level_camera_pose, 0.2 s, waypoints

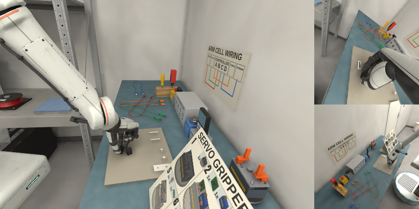R -145 479 539, 1 100 3, 25 -3 97, 19, tips 21 45 177, 34 86 178, 9 86 178, -14 57 93, -30 56 84. Base. Camera 518, 2 44 90, 100 -4 0
R464620385501600503525497597019t500500500i500500500m500500500r500500500l500500500 B500500500

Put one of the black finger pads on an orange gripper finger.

R464620385501600503525497597018t500499500i501500500m500495500l500500499
